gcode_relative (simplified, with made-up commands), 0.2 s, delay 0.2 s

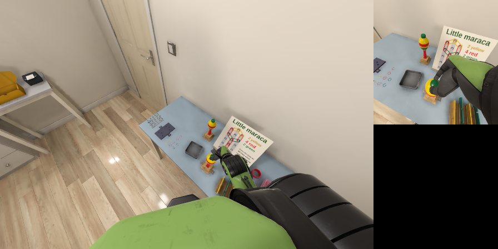R 332 -206 215, 20 40 -89, 61 -76 -21, 11, tips 15 29 124, 15 65 125, 7 45 63, -10 43 57. Base. Head -12 55. Camera 120 -16 863, 56 -12 -82, -21 -98 0

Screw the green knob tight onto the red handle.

G91 G1 X1.7 Y1.3 Z0.3 A-7.9 B7.8 C18.8 S16.2
M100 (thumb) 0.1 -1.5 0.1
M100 (index) 0.0 1.3 0.1
